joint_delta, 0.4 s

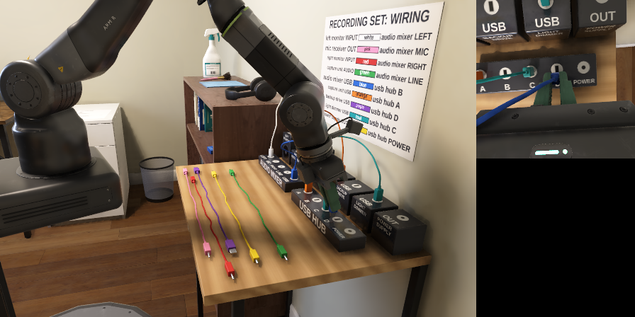R joints 39 57 76 17 27 -34, 528 -422 832, 36 -12 -93, -32 -95 0, 11. Torso joints 478. Base. Camera 19 -835 1153, 52 79 -34, 84 -55 0

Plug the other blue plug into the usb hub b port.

R484436626531440479489 B500500500
